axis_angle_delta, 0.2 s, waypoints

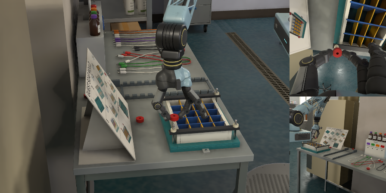R 599 516 1019, -4 -1 -100, -95 -31 4, 25, tips 0 -26 175, 30 99 175, 0 22 177, -30 95 176. Base. Camera 570 1829 1736, 9 -89 -44, -100 -9 -2

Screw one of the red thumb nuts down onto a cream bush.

position: -0.1 0.1 -0.5; rotation: 0.12 0.14 0.98 0.5; gripper: 1.1; thumb: 0.0 1.3 -0.5; index: 0.0 0.0 0.0; middle: 0.0 -2.1 -0.8; ring: 0.0 0.0 0.0
base: 0.0 0.0 0.0
